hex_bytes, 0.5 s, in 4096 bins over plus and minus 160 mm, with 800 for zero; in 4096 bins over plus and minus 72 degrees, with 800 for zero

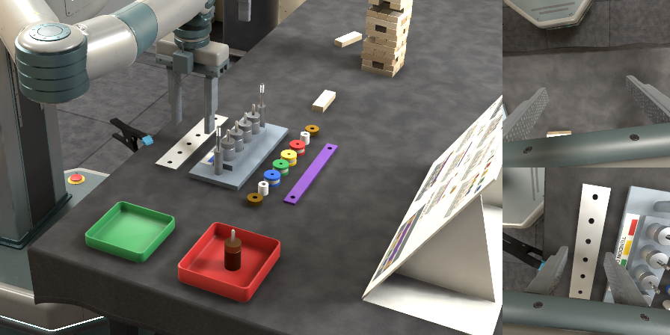R -92 798 1393, 0 100 0, 90 0 -43, 60. L 26 692 1731, 0 100 0, 34 0 94, 128. Camera 843, 1 54 84, 100 -2 0

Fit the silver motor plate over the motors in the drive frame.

7FE7FE967800800800880800801800800800800000
